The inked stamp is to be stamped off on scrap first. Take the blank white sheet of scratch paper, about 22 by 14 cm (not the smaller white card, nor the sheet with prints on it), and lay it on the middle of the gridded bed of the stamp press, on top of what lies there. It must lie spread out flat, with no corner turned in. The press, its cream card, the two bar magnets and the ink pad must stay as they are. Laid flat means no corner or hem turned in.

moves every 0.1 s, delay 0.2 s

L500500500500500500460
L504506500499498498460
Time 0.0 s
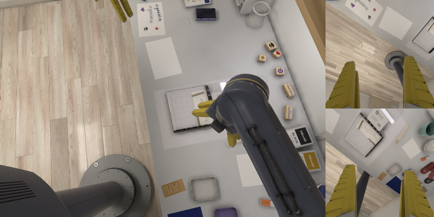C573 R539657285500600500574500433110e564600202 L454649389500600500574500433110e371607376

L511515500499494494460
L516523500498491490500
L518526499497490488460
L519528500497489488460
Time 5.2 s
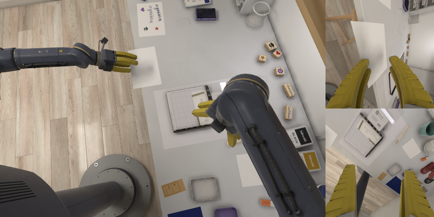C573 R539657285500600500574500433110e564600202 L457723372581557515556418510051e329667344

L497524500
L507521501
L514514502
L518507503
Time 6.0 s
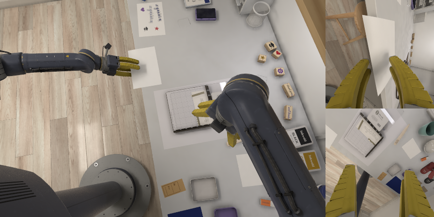C573 R539657285500600500575500433110e564600202 L463733373581557515557418510051e336672343

L500500500499500500460
L500500500500500500460
L500499500500500500460
L500500499500500500460
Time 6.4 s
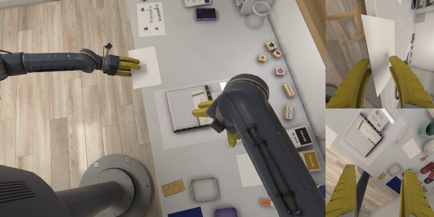C573 R539657285500600500574500433110e564600202 L463733373581557514556418510049e336672343

L500500500500500500460
hold
hold
hold
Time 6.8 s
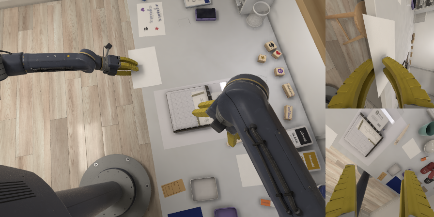C573 R539657285500600500574500433110e564600202 L463733373581557514557418510001e336672343

hold
hold
hold
hold
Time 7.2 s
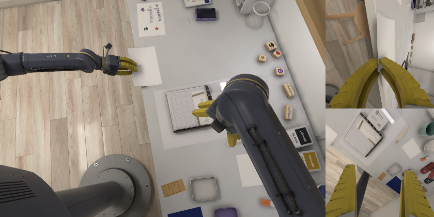C573 R539657285500600500574500433110e564600202 L463733373581557514557418510000e336672343

hold
hold
L500499500
L501496500
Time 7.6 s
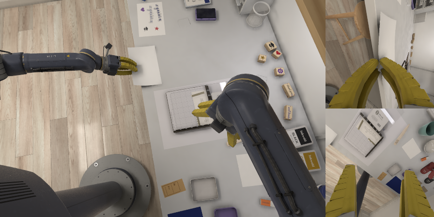C573 R539657285500600500574500433110e564600202 L463733373581557514557418510000e336672343

L502492501
L503485501
L505479501
L506477501
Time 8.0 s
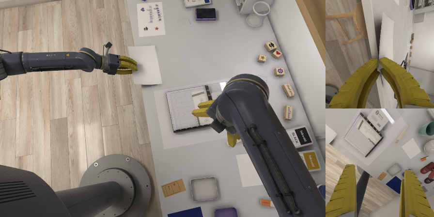C573 R539657285500600500574500433110e564600202 L464728373581557514556418510000e336671344

L505478501
L503486500
L501495500
hold
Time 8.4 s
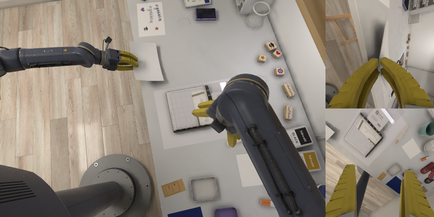C573 R539657285500600500574500433110e564600202 L466721373581558514557418510000e336669346

hold
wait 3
L508490498
L518480496
L526471494
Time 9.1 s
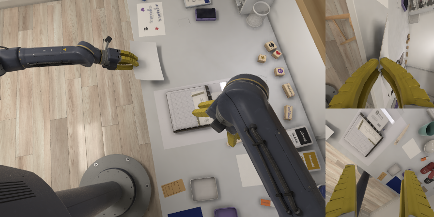C573 R539657285500600500574500433110e564600202 L466720373580558514557418510000e337669346

L531466491
L536467485
L539471480
L539479475e538513499
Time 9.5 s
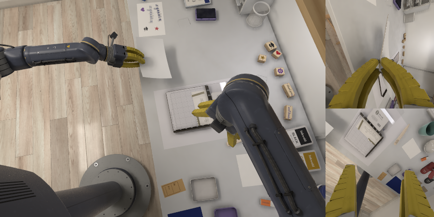C573 R539657285500600500574500433110e564600202 L481705369581557514557418510000e348672348

L539486471e540515494
L539493466e541519488
L539498464e542521484
L538500464e542520482
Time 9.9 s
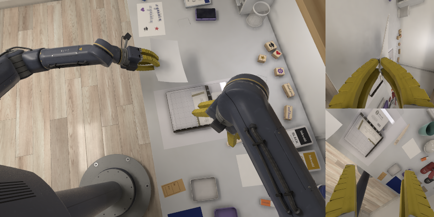C573 R539657285500600500574500433110e564600202 L496699358581558514557418510000e365679345

L537500464e541518480
L537500463e542516478
L537500463e542514477
L538500464e542511476
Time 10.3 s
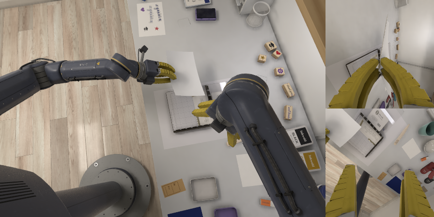C573 R539657285500600500574500433110e564600202 L513699342581558514557418510000e384687337

L536501464e540510475
L528507468e529510475
L516515472e516511477
L499525482e495512483
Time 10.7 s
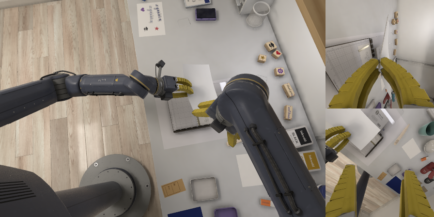C573 R539657285500600500574500433110e564600202 L529699326581557514557418510000e400691326

L485531491e479513489
L477532495e471512493
L476529495e471510494
L478524496e475508495
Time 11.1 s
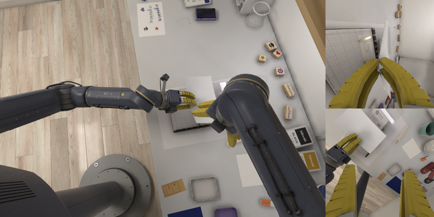C573 R539657285500600500574500433110e564600202 L526712319581557514557418510000e394697320

L482518497e480506496
L490510499e489503497
Le496501499
hold
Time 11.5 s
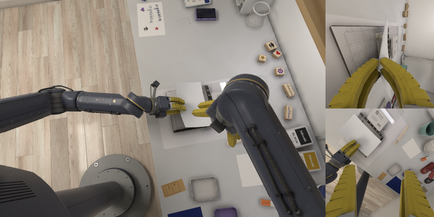C573 R539657285500600500574500433110e564600202 L518720318581557514556418510000e386699318

L500500500
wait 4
L500500500500500500540
L500500500500500500540
L500500500500500500540
L500500500500500500540
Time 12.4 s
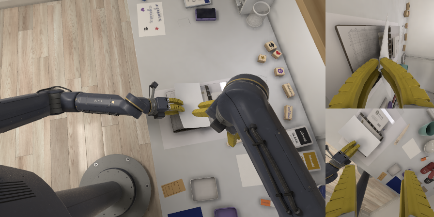C573 R539657285500600500574500433110e564600202 L518720318581557514557418510000e386699318

L500500500500500500540
L500500500500500500532
hold
hold
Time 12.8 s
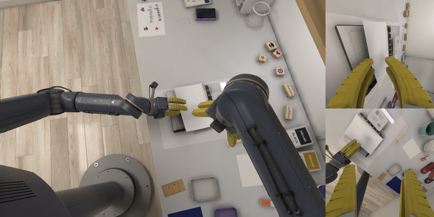C573 R539657285500600500574500433110e564600202 L518720318581557514557418510045e386699318

hold
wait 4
L499502500499499506500
L499503500498499513500
L499503500497500516500e523490511
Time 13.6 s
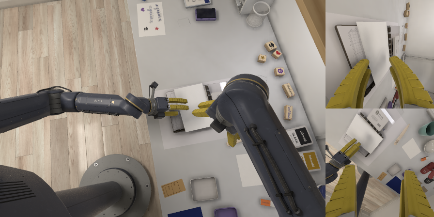C573 R539657285500600500574500433110e564600202 L518720318580558514558419510051e387699319

L497504499497500516500e523489511
L492502499498500513500e515492507
L487499497498501510500
L481493497499500507500
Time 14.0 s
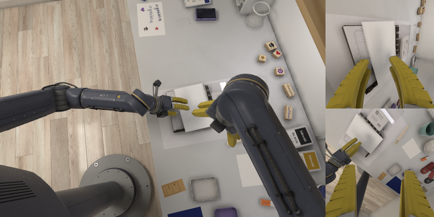C573 R539657285500600500574500433110e564600202 L516722318564576512575435514051e395695322

L476486496499500506500
L474478495499500504500
L475471496
L478473496
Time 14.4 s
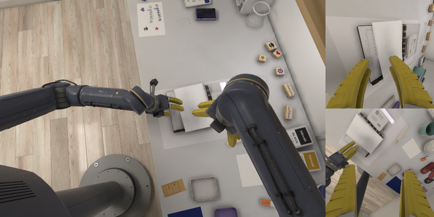C573 R539657285500600500574500433110e564600202 L506716316557582511580442514051e392694325

L483479497
L491488499
L498496500
hold
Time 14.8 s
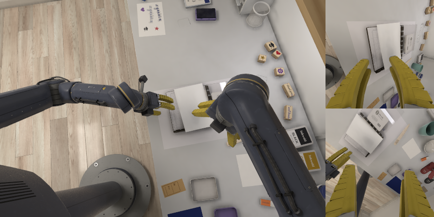C573 R539657285500600500574500433110e564600202 L499707314557582511580442514051e389693327

hold
L511503502500500499500
L523506504501500497500e512499498
L534510506501500495500
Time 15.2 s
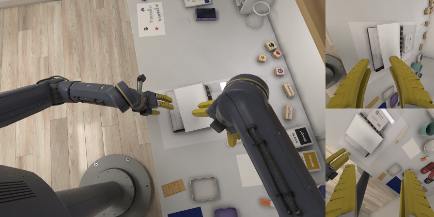C573 R539657285500600500574500433110e564600202 L499707315557582510580442515051e390693327

L541512507501499494500
L545513508501499494500
L546512508501500493500
L542511508501500493500e523496494
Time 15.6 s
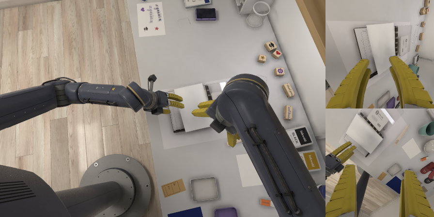C573 R539657285500600500574500433110e564600202 L518712318563577512576436515051e400693324

L537511506501499494500e521496495
L527512505501499496500
L516513503501500497500
L508515502
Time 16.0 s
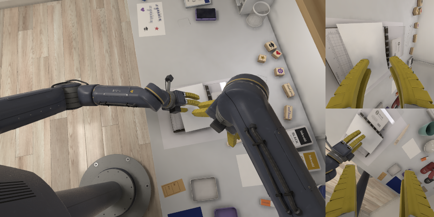C573 R539657285500600500574500433110e564600202 L533717321568572513571431514051e409692321

L502517500
L496511499500501499500
L491504500500502500500
L489501500500502500500
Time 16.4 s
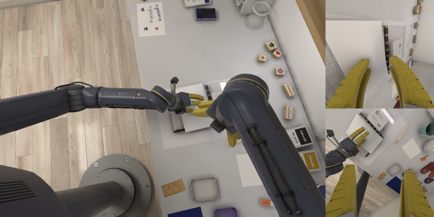C573 R539657285500600500574500433110e564600202 L535723321569571513570429514051e408693319

L489500500500502500500
L492495500
L495489500
L491481498
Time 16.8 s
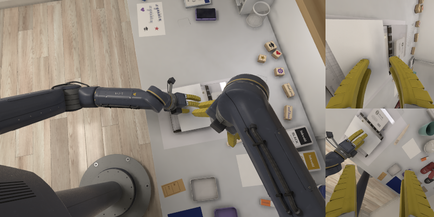C573 R539657285500600500574500433110e564600202 L531723321570571512570429512051e404693321

L482478497e488498509
L470479495
L461481494
L457483493
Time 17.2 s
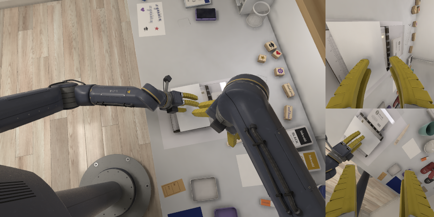C573 R539657285500600500574500433110e564600202 L523714320570571512570429511051e398693324

L458484493
L464486493e472500507
L473490495e479498507
L486495497
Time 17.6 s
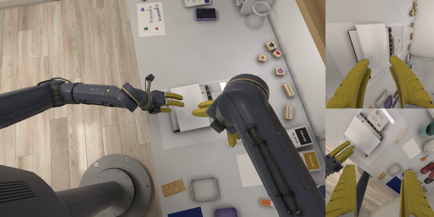C573 R539657285500600500574500433110e564600202 L505706317570570512570429511051e384694327

hold
L500500500
hold
hold
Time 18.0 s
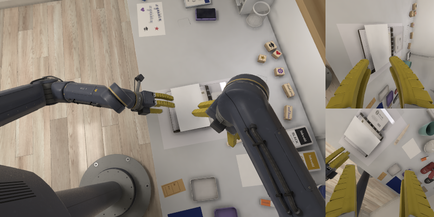C573 R539657285500600500574500433110e564600202 L501705316570571511570429511051e381694327

hold
hold
hold
hold
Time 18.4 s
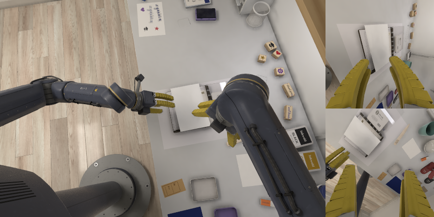C573 R539657285500600500574500433110e564600202 L501705316570571511570429511051e381694328

hold
hold
hold
hold
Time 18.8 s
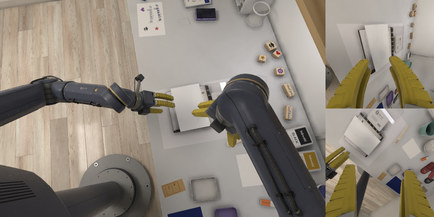C573 R539657285500600500574500433110e564600202 L501705316570571511570429511051e381694328

done
